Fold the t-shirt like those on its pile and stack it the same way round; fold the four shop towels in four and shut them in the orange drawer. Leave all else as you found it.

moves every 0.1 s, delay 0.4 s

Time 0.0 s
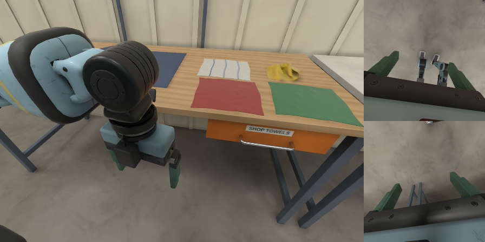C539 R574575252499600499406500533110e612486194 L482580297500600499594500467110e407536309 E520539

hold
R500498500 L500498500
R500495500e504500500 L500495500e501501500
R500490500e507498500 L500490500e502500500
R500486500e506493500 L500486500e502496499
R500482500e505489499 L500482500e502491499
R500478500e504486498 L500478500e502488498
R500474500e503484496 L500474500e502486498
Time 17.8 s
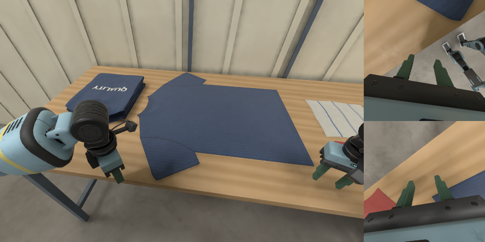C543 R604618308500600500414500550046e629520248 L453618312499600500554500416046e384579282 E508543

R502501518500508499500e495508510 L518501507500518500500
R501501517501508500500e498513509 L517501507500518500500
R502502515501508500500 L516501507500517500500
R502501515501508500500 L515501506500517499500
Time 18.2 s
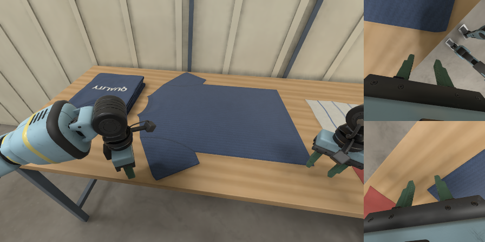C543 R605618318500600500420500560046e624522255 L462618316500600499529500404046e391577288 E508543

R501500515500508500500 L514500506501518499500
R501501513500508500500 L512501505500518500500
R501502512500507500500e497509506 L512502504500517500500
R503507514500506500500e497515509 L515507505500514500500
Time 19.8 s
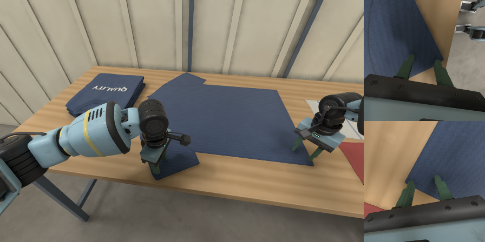C543 R607627337500600500440500580046e616536269 L482627324500600500466500406046e410579297 E508543

R500504500 L500503500
R500504500 L500504500
R500505500
hold
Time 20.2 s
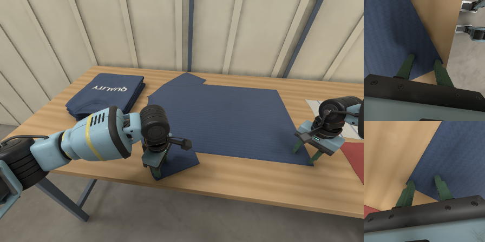C543 R607629336500600500440500580046e616537269 L483630323500600500466500406046e411581297 E508543

R500504500
L500503500
hold
R500503500
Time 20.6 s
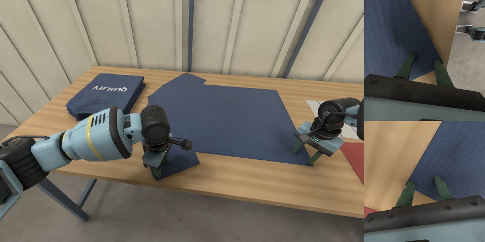C543 R607630336500600500440500580045e616538269 L483630323500600501466501406046e411581297 E508543

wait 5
R500503500500500500493 L500503501500500500493
R499503501
R499504501500500499492 L500503502500500500493
R499504502 L500503503
R499504502499500500495 L501503504500500500495
R498503503 L501503504
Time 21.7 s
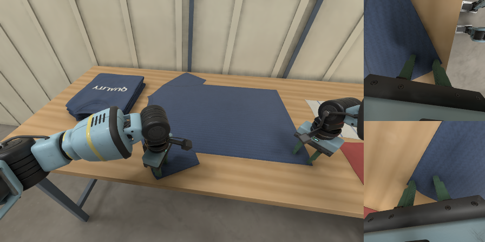C543 R607630336500600500440500580039e616538269 L483630323500600500466500406039e411581297 E508543

R498504502500500500494 L501503504500500500494
R498504502 L500503504
R498503502500500500494 L500503503500500500494
R498504503 L500503504
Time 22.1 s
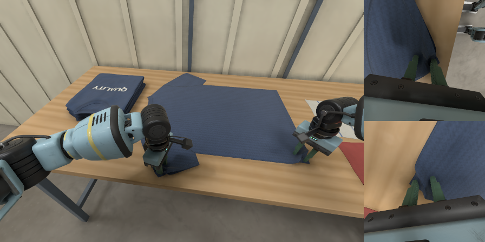C543 R607630337500600500440500580027e616538270 L483630324500600500466500406028e412581297 E508543

R498504503499500500495 L501503504500499500494
R498503503 L501503504
R498503503500500500497 L500503503500500501497
R498504503 L500503503
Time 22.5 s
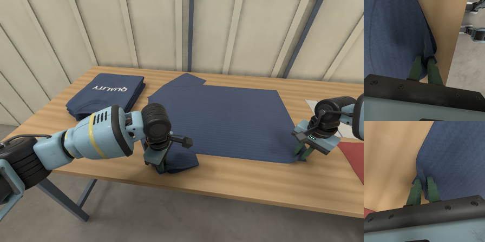C543 R606630338500600501440500580015e615538271 L484630325500600500466500406016e412581297 E508543

R498504502500500500495 L501503503500500500495
R498503502 L501503504
R498503503
L500504502
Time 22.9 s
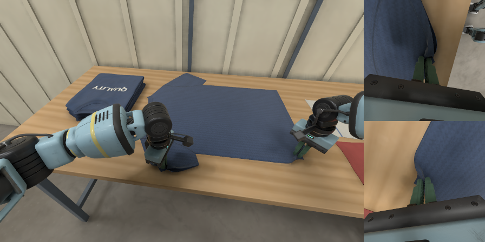C543 R605630339501600501440500580005e614539272 L484630326500600500466500406005e413581298 E508543

R499504501
L500503502
hold
hold
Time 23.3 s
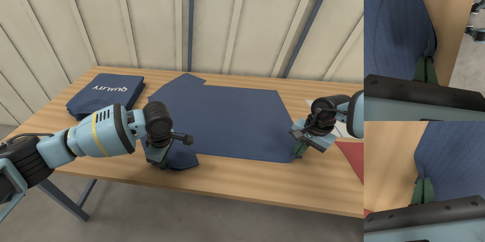C543 R605630340501600501440500580003e613539272 L484630327500600500466501406003e413581298 E508543

hold
R499500497 L499499497
R498496493499499501500 L498495493
R497493486 L497493487
R497491480 L497492481499500501500
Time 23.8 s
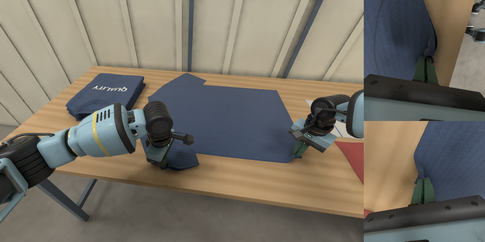C543 R605630340501600501440500580003e613539272 L484630328500600500466501406003e414580298 E508543

R497494477 L497495477
R496498476 L496497476
R496500476499500501500 L496499476
R496499476 L496500476
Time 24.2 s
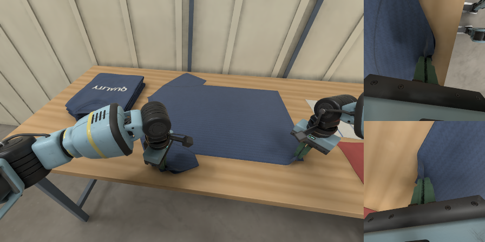C543 R603628335500600500440500580003e615536270 L484628323500600501466501406003e412580297 E508543

R497499476 L496500475
R496500476 L497499475
R496500476 L497500476
R496500476 L496501476
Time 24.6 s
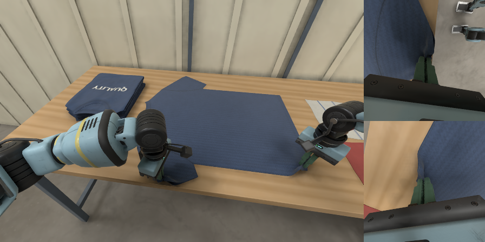C543 R602627325499600500440500580003e620531263 L482626313500600500466500406003e408581295 E508543

R496500476e511497484 L496500476e493496499
R496500475 L497500476e494490502
R497500475 L497500476e495494501
R497501476 L497500476
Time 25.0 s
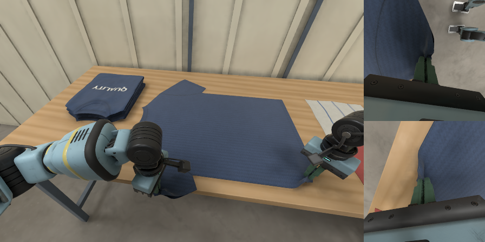C543 R600626314499600500440500580003e625527257 L480626302500600500466500406003e406583293 E508543

R496501476 L497500476
R496500476 L496500476
R496500476 L496500476e498499500
R496500477 L497500476e499493503
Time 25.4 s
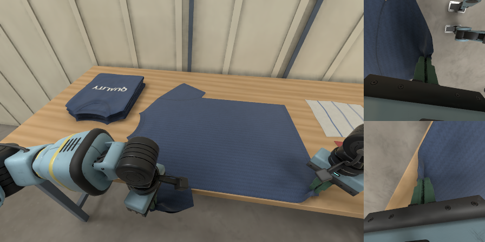C543 R599626304499600500440500580003e629525250 L479626291500600500466500406003e403581293 E508543

R497500481 L498500481e500496502
R498500486 L498500487e501500500
R499501493 L499501493
hold
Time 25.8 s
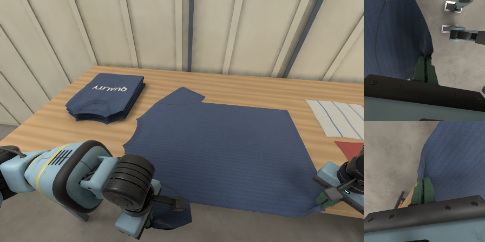C543 R597626293499600500440500580003e633524244 L477626281500600500466500406003e402582292 E508543

R500500500
L500500500
hold
hold
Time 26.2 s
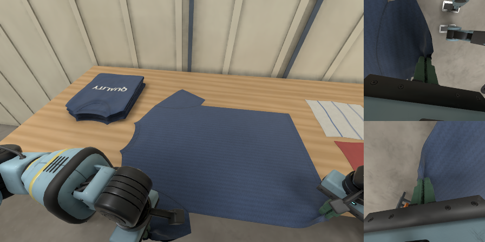C543 R597626288499600499440500580003e635524240 L477626276499600499466499406003e403582293 E508543

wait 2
R500498501500503500500 L500493502
R500496501499506500500 L501485504500499500500
R501494503498509500500 L502477508500498500500e502477511
R501493505497512500500 L502472512500497500500e501470513
R501492506496513500500 L502470516500496500500e500470511
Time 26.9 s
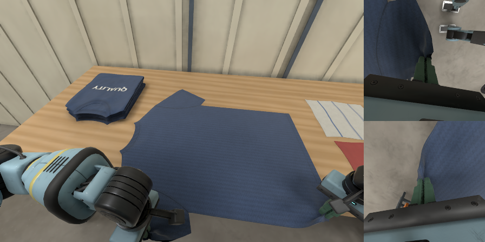C543 R597626288499600499440500580003e635524240 L477626276499600499466499406003e403582293 E508543

R501493506497512501500 L503472518500497500500e500468510
R501493507497512501500 L503473521500497500500e500471508
R501493507497512500500 L503475523500497500500
R501494508497512500500 L503478525500497500500
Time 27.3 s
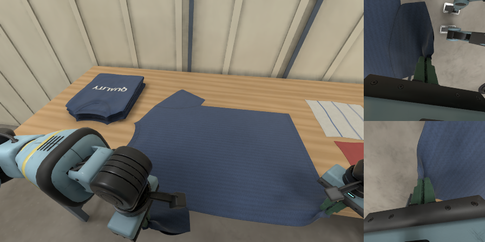C543 R597623290499600496453503588003e634523241 L477615280500600500470500405003e403573297 E508543

R501494509497512500500 L504479526500497500500
R502496509497512500500 L504482528500497500500
R502496510497512500500 L505484529501497500500e502483503
R502497511497512500500 L504487530501497500500e502478503
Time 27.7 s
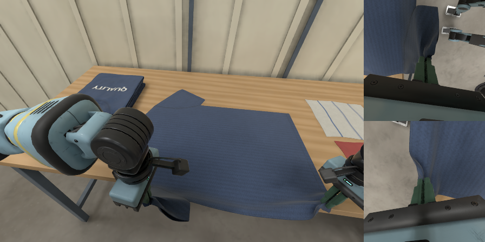C543 R597620293497600491470508595003e632522243 L479604290500600500474500403003e403562300 E508543

R501497511497512500500 L504489532500497499500e502483502
R502499510497512501500 L504493533500497500500
R502499511498512500500 L505495533501497500500
R502500511498512500500 L505498533501497500500
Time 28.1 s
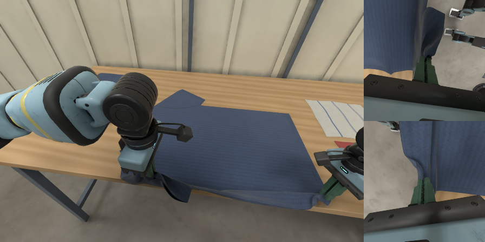C543 R598618297495599487487512598003e630521246 L481596302499600500479500402003e405556301 E508543

R502499512497511500500 L505499533500496500500
R502501511497511500500 L505502533500496500500
R502502511497512500500 L505506533501497500500
R502503511497512500500 L504509531501497500500
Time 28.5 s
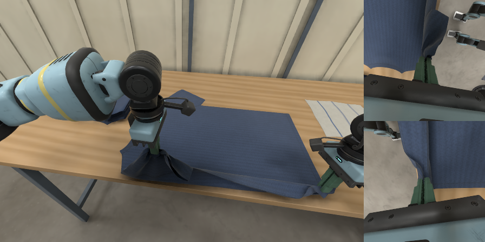C543 R599618302492598484505516598003e628522250 L483593317500600500483500401003e407551303 E508543

R502502511498512500500 L504511531500497500500
R502503510498512500500 L505514530500497500500
R501504510497511501500 L505516529501497500500
R501505509497511501500 L504518528501497500500e514503503
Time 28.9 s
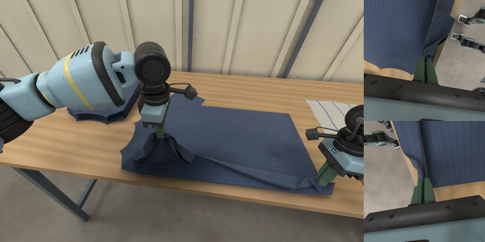C543 R599618307489597481522521595003e625523254 L485595331500600500488500401003e413551305 E508543

R502506509497512500500 L504520526501497499500
R502507508497512500500 L503522524501497500500
R501506508497512500500 L503524523500497500500
R501507507497512500500 L503526521500496500500
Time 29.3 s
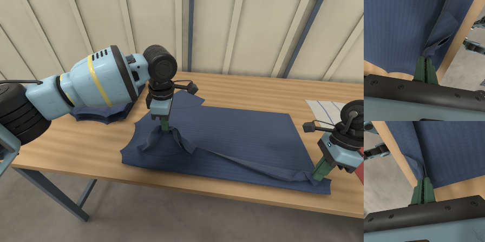C543 R600620311485597479536525590003e623525259 L486600343500600500492500400003e420554306 E508543

R501508507497512500500 L503528519501496500500
R501508505497513500500 L502530516501497500500
R501508504498512500500 L502529513500497500500
R501507503498510500500 L501524510500497500500
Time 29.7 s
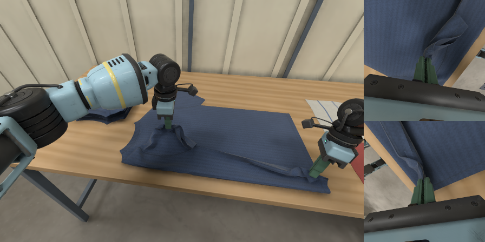C543 R601622315480595477554530579003e621528262 L488611355500600500497500400003e427556307 E508543

R500505502498507500500 L501518506
R500502501499504500500 L500509503501499500500
hold
L500500500
